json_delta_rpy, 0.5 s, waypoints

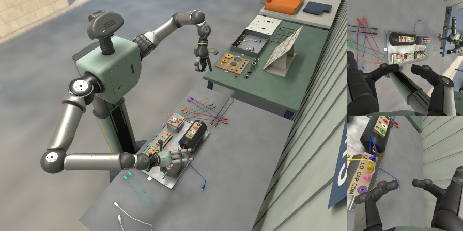R 571 -141 231, 39 74 -54, 70 14 70, 28, tips 0 -23 129, 23 103 129, 0 22 131, -23 103 129. L 425 329 415, 23 -52 -83, -7 -85 52, 22, tips 0 21 129, 23 -103 129, 0 -19 130, -23 -100 132. Base. Camera 905 -640 1247, -38 54 -75, 84 55 -4

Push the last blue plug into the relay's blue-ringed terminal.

{"right": {"position": {"x": 51.0, "y": 5.0, "z": -14.4}, "rotation": {"roll": -17.5, "pitch": -29.3, "yaw": -5.3}, "thumb": {"thumb_x": 0.0, "thumb_y": -0.3, "thumb_z": 0.1}, "index": {"index_x": 0.0, "index_y": 0.1, "index_z": 0.3}, "middle": {"middle_x": 0.0, "middle_y": 0.5, "middle_z": -0.1}, "ring": {"ring_x": 0.0, "ring_y": 0.4, "ring_z": -0.5}}, "left": {"position": {"x": -0.5, "y": -0.1, "z": -0.6}, "grip": 0.18, "thumb": {"thumb_x": 0.0, "thumb_y": 0.1, "thumb_z": 0.1}, "index": {"index_x": 0.0, "index_y": 0.6, "index_z": 0.3}, "middle": {"middle_x": 0.0, "middle_y": 0.4, "middle_z": 0.1}, "ring": {"ring_x": 0.0, "ring_y": -3.7, "ring_z": -3.6}}, "base": {"forward": 0.0, "left": 0.1, "turn_left": 0.0}}
